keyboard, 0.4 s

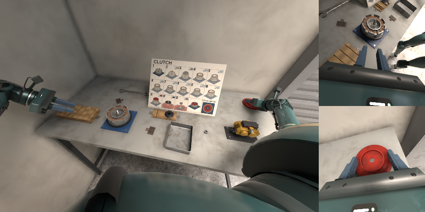R 627 508 568, 16 56 81, 98 0 -19, 78. L -411 377 379, 73 64 23, 30 -1 -95, 26. Base. Head -19 44. Camera 534, 0 69 72, 100 0 0

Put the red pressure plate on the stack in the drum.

R> d1 x51
